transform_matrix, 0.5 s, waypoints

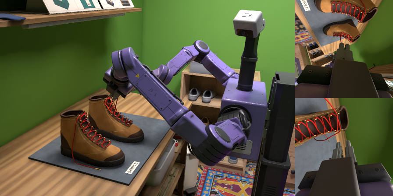R 584 44 238, 90 1 -44, 44 -1 90, 12. L 477 382 331, 43 -56 -71, 84 -5 54, 3. Base. Camera 58 1267 671, 30 -89 -34, -94 -33 4
right matrix: -0.009 0.445 0.896 0.584 1.000 -0.005 0.012 0.044 0.010 0.896 -0.445 0.238; gripper: 0.012
left matrix: 0.332 0.842 0.425 0.477 0.830 -0.047 -0.556 0.382 -0.448 0.538 -0.714 0.331; gripper: 0.003
base: 0.000 0.000 0.000

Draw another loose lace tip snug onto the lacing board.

right matrix: 0.072 0.825 0.561 0.493 0.997 -0.079 -0.012 -0.050 0.034 0.560 -0.828 0.280
left matrix: -0.006 0.942 0.334 0.469 0.889 0.158 -0.429 0.307 -0.457 0.295 -0.839 0.217; gripper: 0.000
